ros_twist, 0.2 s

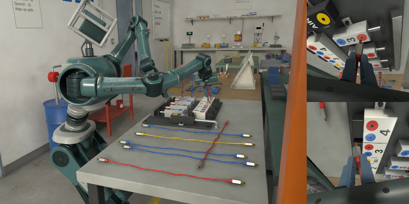R 615 95 146, 18 44 -88, -98 7 -17, 11. L 387 109 138, 39 38 -84, -66 75 4, 10. Base. Camera 480 -1260 469, -11 96 -26, 99 11 -3

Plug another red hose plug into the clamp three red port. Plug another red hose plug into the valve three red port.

right_twist: {linear: {x: -0.048, y: 0.196, z: -0.046}, angular: {x: 0.71, y: 0.43, z: -0.58}}
right_gripper: {position: 0.000}
left_twist: {linear: {x: 0.026, y: 0.044, z: -0.080}, angular: {x: 0.08, y: -0.29, z: 0.17}}
left_gripper: {position: 0.000}
cmd_vel: {linear: {x: 0.000, y: 0.000}, angular: {z: 0.00}}
